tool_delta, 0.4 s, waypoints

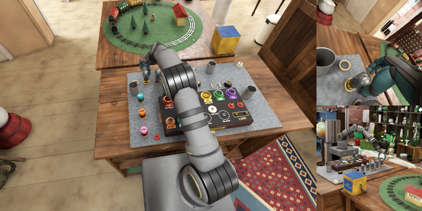R -71 616 645, 0 100 0, -62 1 79, 46, tips 13 10 105, 18 68 105, 3 69 105. Base. Head -9 56. Camera 724, 0 83 56, 100 0 0

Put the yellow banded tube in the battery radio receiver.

R500500534500500500485t500508500i500492500m501492500 B500500500
